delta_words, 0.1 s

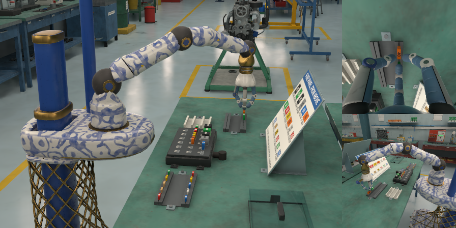R 319 640 2025, 0 100 1, 77 1 -64, 19, tips 0 -17 146, 15 8 147, -15 9 147. Base. Camera 705, 0 32 95, 100 1 0

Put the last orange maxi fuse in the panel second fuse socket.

R down 2 near 1 tipaway 0 open 1i500500500m500500500 B500500500
